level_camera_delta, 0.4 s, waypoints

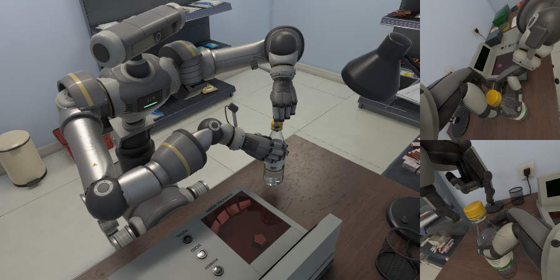R 161 518 698, 68 47 57, 64 1 -77, 47, tips 13 11 104, 18 67 105, 4 73 106, -10 72 102, -23 66 91. L 155 444 696, -1 100 0, 11 0 99, 29, tips 13 -10 104, 12 -68 105, 5 -36 62, -8 -34 55, -18 -33 50. Camera 661, -3 58 82, 100 6 0

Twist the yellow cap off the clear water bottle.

R500505499499500500485t497547480i499475493m501481496r501492499l501497500 L502502500500500500493t500494500i500506500m500500499r500500500l500500499
